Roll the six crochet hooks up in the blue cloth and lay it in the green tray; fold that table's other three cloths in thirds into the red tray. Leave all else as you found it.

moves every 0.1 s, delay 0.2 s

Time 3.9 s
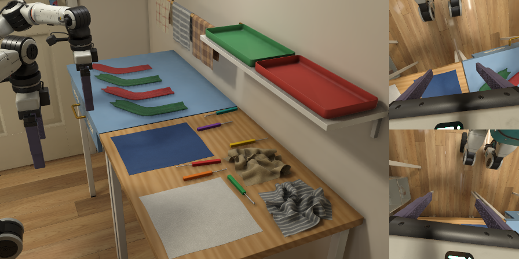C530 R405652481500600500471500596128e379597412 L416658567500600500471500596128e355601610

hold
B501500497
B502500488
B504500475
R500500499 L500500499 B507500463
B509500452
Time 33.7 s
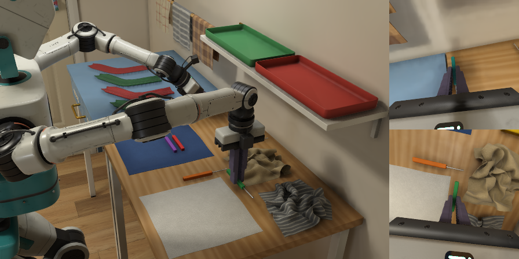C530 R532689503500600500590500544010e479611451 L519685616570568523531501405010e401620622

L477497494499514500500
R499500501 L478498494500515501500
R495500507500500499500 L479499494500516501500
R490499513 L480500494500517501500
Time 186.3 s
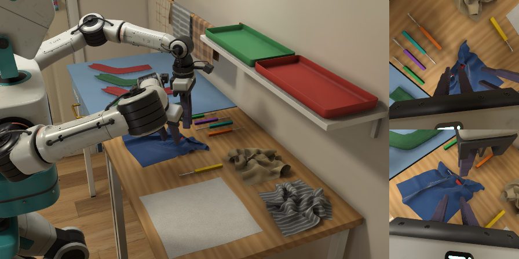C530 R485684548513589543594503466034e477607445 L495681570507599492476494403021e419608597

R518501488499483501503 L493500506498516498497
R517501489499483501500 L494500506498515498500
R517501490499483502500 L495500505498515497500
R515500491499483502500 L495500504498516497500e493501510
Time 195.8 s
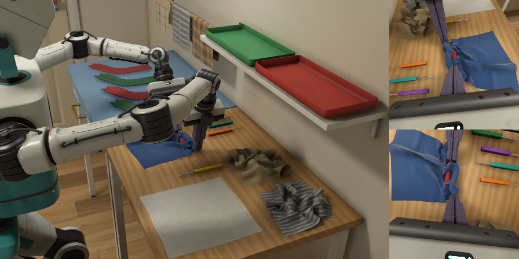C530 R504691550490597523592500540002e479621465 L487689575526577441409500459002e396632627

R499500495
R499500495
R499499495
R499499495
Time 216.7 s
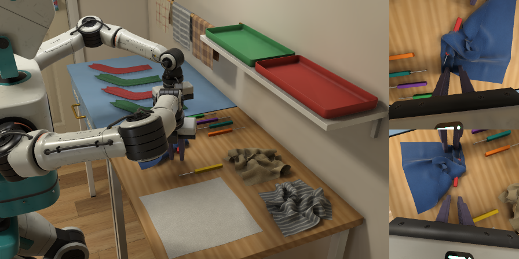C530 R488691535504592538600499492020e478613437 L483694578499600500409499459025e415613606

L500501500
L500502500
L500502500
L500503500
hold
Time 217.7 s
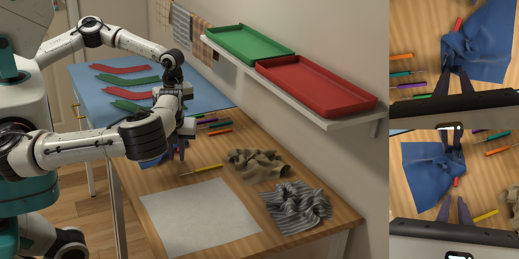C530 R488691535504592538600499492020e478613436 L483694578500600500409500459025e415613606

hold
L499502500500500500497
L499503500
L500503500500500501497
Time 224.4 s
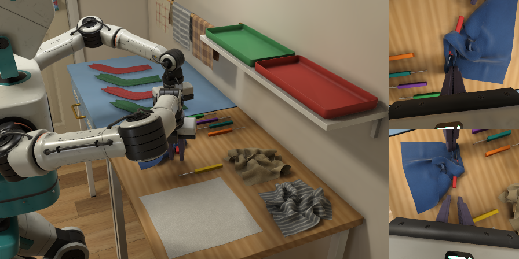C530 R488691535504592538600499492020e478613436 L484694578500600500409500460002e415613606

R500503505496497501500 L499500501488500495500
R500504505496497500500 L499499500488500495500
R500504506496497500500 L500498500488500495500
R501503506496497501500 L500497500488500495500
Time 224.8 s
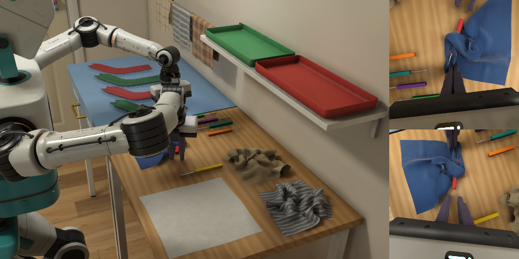C530 R488692537501595532600500496020e479613442 L483694578507598484409500460002e409616614

R501502506497498501500 L500497500488500496500
R500501508497500500500 L500498500489500496500
R500501509497500499500 L500499500493500497500
R500501509497500500500
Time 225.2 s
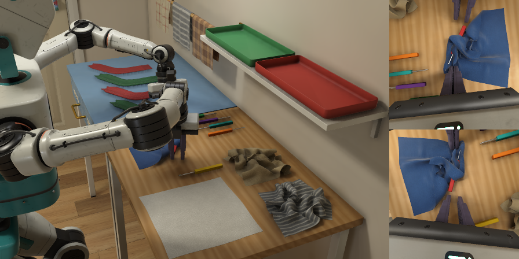C530 R488693540500596527600501498020e479613449 L483692578514593467409499460002e402621621

R500501509497500500500 L500499500
R501500509498500500500
R500500508498500500500 L500500500
R500501505497500500500
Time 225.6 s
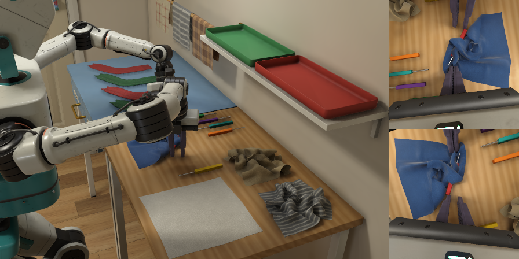C530 R488693544500597523600501498020e479613455 L483692578515593465408500460002e401621622

R500500503
hold
hold
hold
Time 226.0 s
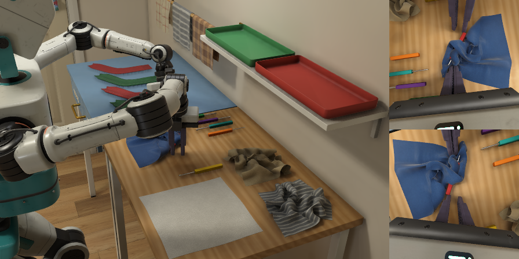C530 R488693546500598520600501498020e479613459 L483692578515593465409500460002e402622622

hold
hold
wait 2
R499500498501502500500
R498500496502504500504e499494492
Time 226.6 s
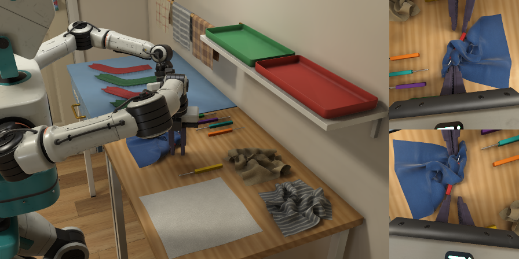C530 R488693546500598520600501498020e479613459 L483692578515593465408500460002e402622622

R497499496503505499500e499494490
R496499496503505499505e499496490
R494500498502505500500
R493501499501506500500
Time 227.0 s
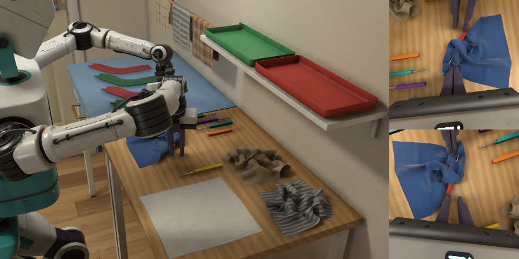C530 R487693544502597524600500493025e478611455 L483692578515593465408500460002e402622622

R492501500501506500500
R493500501501505500500
R496500501501503500500
R498500501
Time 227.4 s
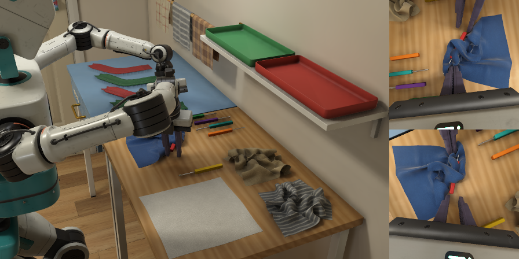C530 R484693544504597526599500484025e478609454 L483692578515593465408500460002e402622622

R500500502
R501500504
R501500505
R501500506
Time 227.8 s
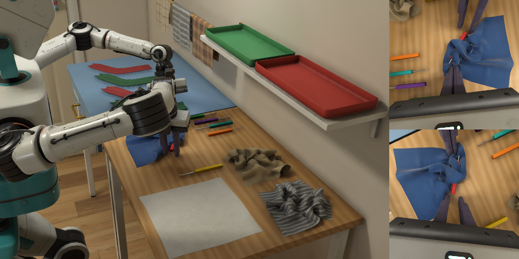C530 R484693545505596526598500482025e478609454 L483692578515593465408500460002e402622622

R501500507
R501500507
R502500507
R502500507
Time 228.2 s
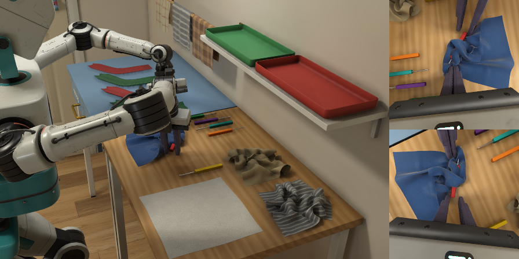C530 R484693547505596526598500482025e478610457 L483692578515593465408500460002e402622622

R501500506
R501500504
R500500502
hold
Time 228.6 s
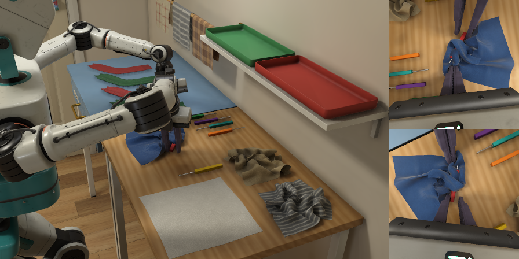C530 R485693550505596526598500482025e478610460 L483692578515593465408500460002e402622622

hold
hold
hold
hold
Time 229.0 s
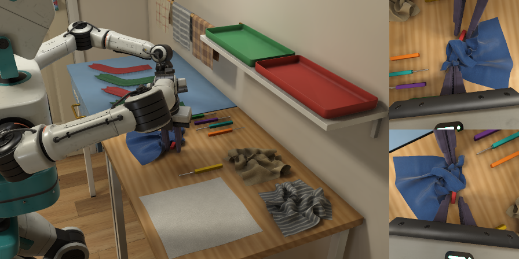C530 R485693550505596526598500482025e478610460 L483692578515593465408500460002e402622622

R500500500500500500475
hold
hold
hold
hold
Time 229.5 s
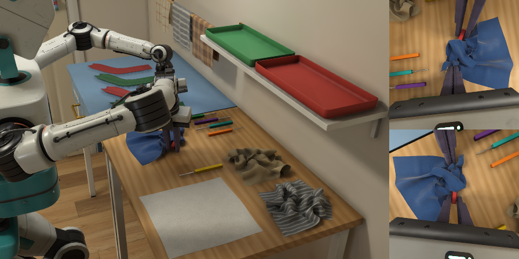C530 R485693550505596526598500482010e478610460 L483692578515593465408500460002e402622622

hold
hold
hold
hold
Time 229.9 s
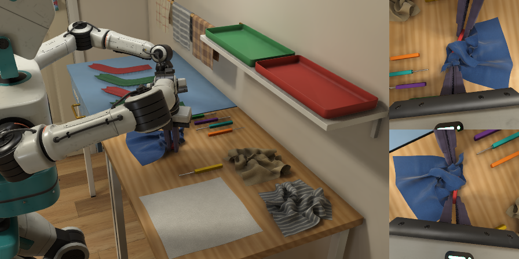C530 R485693550505596526598500482010e478610460 L483692578515593465409500460002e402622622

hold
hold
hold
R501500499500498500500
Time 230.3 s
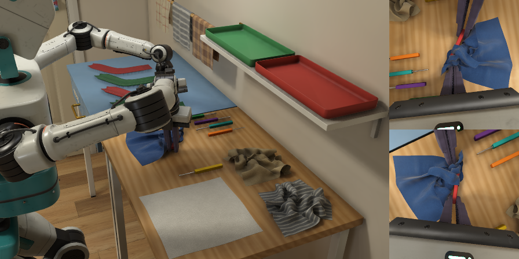C530 R485693550505596526598500482010e478610460 L483692578515593465409500460002e402622622

R502499497500495500500 L500499501
R502498495500494500500 L499498501
R501497495500494500500 L499497501
R500497496500494500500 L500497501
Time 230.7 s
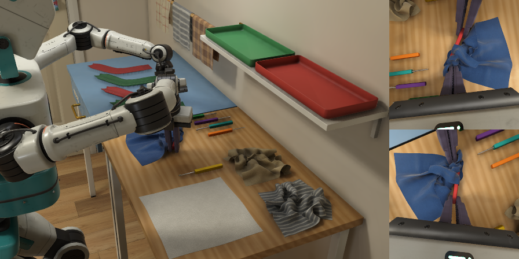C530 R485693549503596526599500488010e478611458 L483692578515593465409500460002e401622622

R501498495500495500500
R502498495499495500500 L500498501
R502498495499495500500 L500498502
R501498496500495500500 L500498502
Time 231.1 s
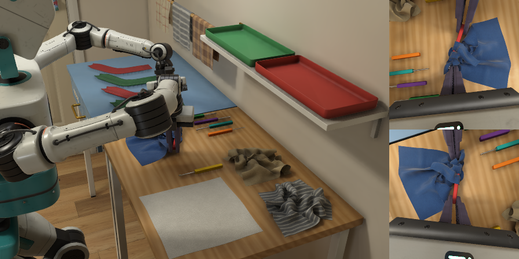C530 R486692547501597526600500497010e478612456 L483691579515593465408500460002e401621622

R501498495500495500500 L500498502
R502498495500497500500 L499498502
R502498495500498500500 L499498503
R501498495500498500500
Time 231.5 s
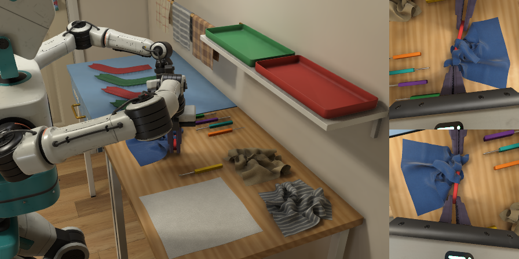C530 R486691545499597526600500503010e479612454 L483690579515593465408500460002e401621622

R501498495500498500500 L500499503
R502498494 L499499504
R502498494500499500500 L499499504
R502499495500498500500 L499499503
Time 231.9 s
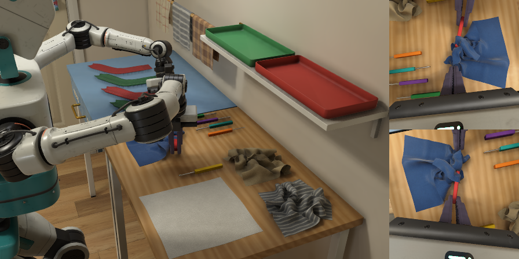C530 R487690543499597526600500506010e479612452 L483689581515593465409500460002e400621623

R502499495500498500500 L499499503
R502499495500498500500 L500498503
R501499494 L500498503
R501500493499499500500 L499499504
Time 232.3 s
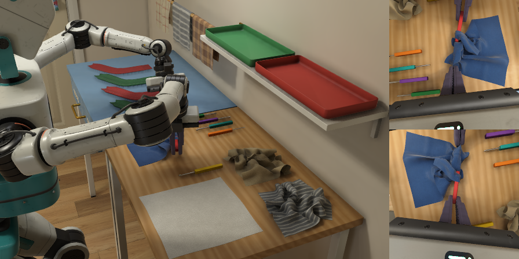C530 R488689541498596526600500509010e479612449 L482689582515592465408500460002e400621623

R502499492499498500500 L499500506
R503499491499498500500 L499499508
R503500490 L499500509
R503501489498498500500 L499500511
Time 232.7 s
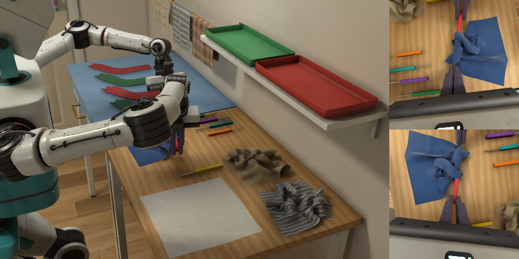C530 R488689539497596527599500512009e479613447 L482688581515592464408499461002e399621623

R503501489498497500500 L499500512
R502499493499498500500
L500499505
L500500503
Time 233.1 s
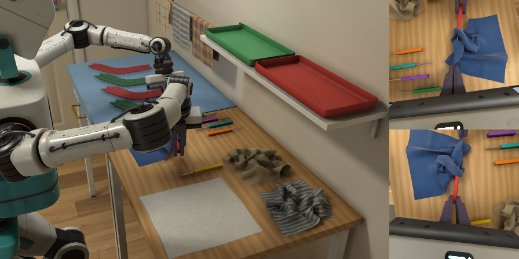C530 R489688536496596526599500515009e479613445 L482688584515592465408499460002e398621624

hold
hold
hold
hold
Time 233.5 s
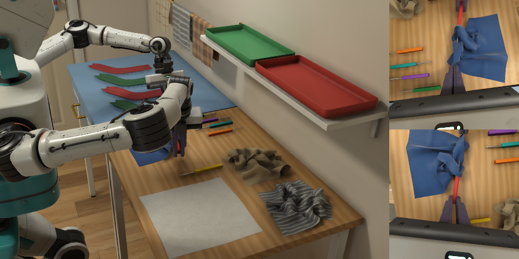C530 R489688536496597526599500515009e479613445 L482688584515592465408500460002e398621624

hold
hold
hold
R500500499
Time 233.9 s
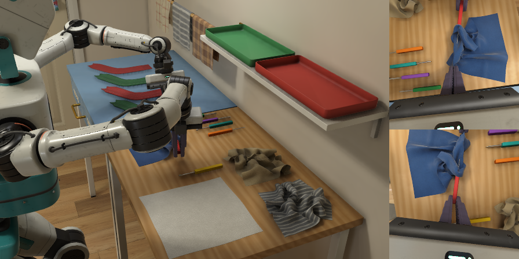C530 R489689536497597526599500515009e479613445 L482688585515593465408500460002e398621624

R500500497 L500500501
R500499495 L500499502
R501499494 L499499503
R501499493
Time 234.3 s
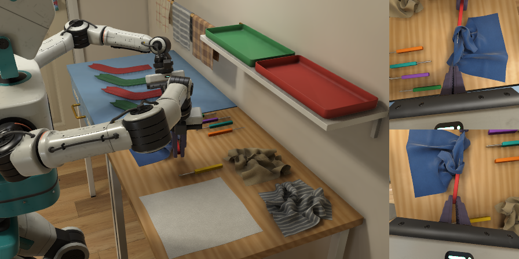C530 R489688535497596526599500515009e479613444 L482687585515592465408499460002e398621624

R501499493e499497496 L500500502
R501499493e499497497 L500500503
R501500493e499498496
R501501492 L499500504
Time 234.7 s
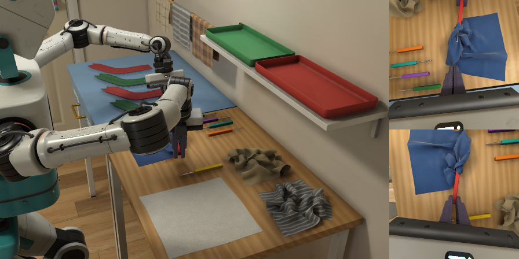C530 R490688533497596526599499515009e478612441 L482687585515592465408500460002e398621624

R501500492
R501498494 L500499502
R501499495 L500499502
R501499495 L500500502
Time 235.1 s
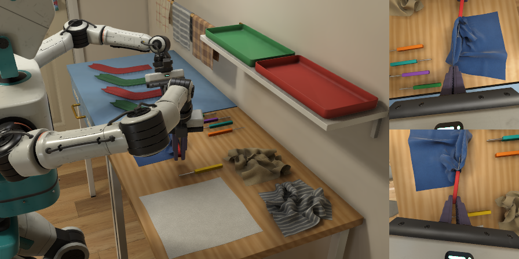C530 R490687530497597526599500515009e478612439 L481687587515592465408500460002e398621625

R501499494 L500500503
R501499493
R501499492 L499500504
R502500492
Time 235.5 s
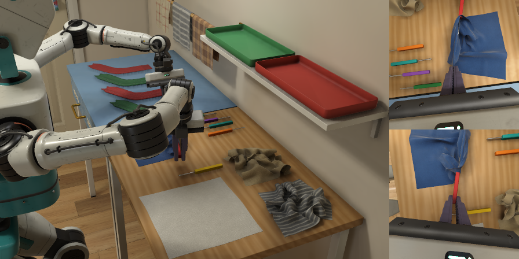C530 R491687528496596526599500515009e478612437 L481687587515592465408499460002e398621625

R502500492 L499500505
R502500491 L499500505
R502500491 L499500506
R502500490 L499500508
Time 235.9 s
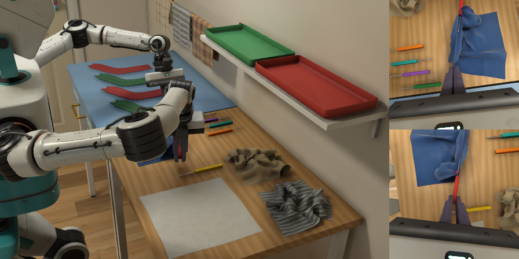C530 R491686526496596527599500515009e477612435 L481687587515592464408499460002e397621625

R502500489
R502501488 L499501509
R503501487 L499501511
R503501486 L499500512
